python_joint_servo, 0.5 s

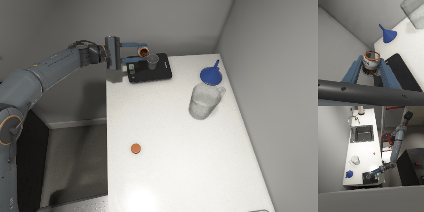R joints 25 35 86 -93 52 -9, 711 -539 160, 17 -95 -28, -62 12 -78, 47. Torso joints 525. Camera 57 -417 868, 46 -16 -87, -22 -97 6
arm.servo_j([0.443, 0.610, 1.499, -1.629, 0.904, -0.160])
arm.gripper.move(0.047)
torso.move(0.525)

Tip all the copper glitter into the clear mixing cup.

arm.servo_j([0.466, 0.834, 1.165, -1.570, 0.865, -0.056])
arm.gripper.move(0.044)
